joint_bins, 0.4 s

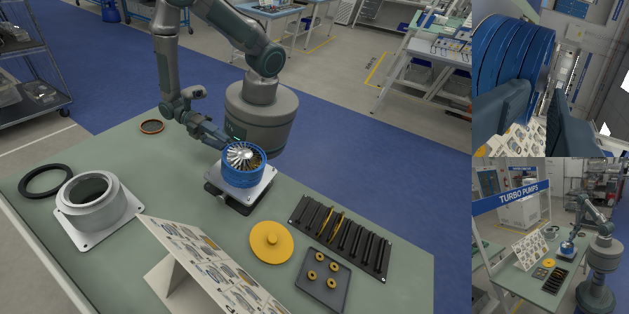R joints 13 51 128 63 85 -89, 353 151 175, -23 97 -9, -1 9 100, 22. Torso joints 241. Base. Camera 740 572 647, -53 -49 -69, -74 66 10

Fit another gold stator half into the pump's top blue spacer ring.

126 128 129 130 128 128 63 128 128 128 128
